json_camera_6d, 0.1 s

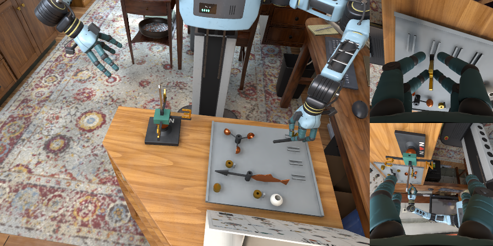R -241 -218 873, 64 47 61, -7 -75 66, 112, tips 19 -66 131, 19 66 131, -19 66 131, -19 -66 131. L 403 45 923, -1 66 75, 12 75 -66, 18, tips 18 17 131, 19 -17 131, -19 -8 130, -19 9 131. Base. Camera 1584, 1 -66 -75
{"right": {"position": [-0.241, -0.218, 0.873], "rotation": [-0.768, 0.464, 0.442, -0.075, -0.750, 0.658], "gripper": 0.112, "thumb": [0.019, -0.066, 0.131], "index": [0.019, 0.066, 0.131], "middle": [-0.019, 0.066, 0.131], "ring": [-0.019, -0.066, 0.131]}, "left": {"position": [0.403, 0.045, 0.923], "rotation": [0.992, -0.085, 0.091, 0.124, 0.745, -0.655], "gripper": 0.018, "thumb": [0.018, 0.017, 0.131], "index": [0.019, -0.017, 0.131], "middle": [-0.019, -0.008, 0.130], "ring": [-0.019, 0.009, 0.131]}, "base": [0.000, 0.000, 0.000]}

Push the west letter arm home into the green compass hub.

{"right": {"position": [-0.242, -0.218, 0.873], "rotation": [-0.768, 0.464, 0.442, -0.075, -0.750, 0.658], "gripper": 0.112, "thumb": [0.019, -0.066, 0.131], "index": [0.019, 0.066, 0.131], "middle": [-0.019, 0.066, 0.131], "ring": [-0.019, -0.066, 0.131]}, "left": {"position": [0.358, 0.015, 0.906], "rotation": [0.882, -0.347, 0.319, 0.471, 0.664, -0.580], "gripper": 0.018, "thumb": [0.018, 0.017, 0.131], "index": [0.019, -0.017, 0.131], "middle": [-0.019, 0.006, 0.124], "ring": [-0.019, -0.005, 0.124]}, "base": [0.000, 0.000, 0.000]}
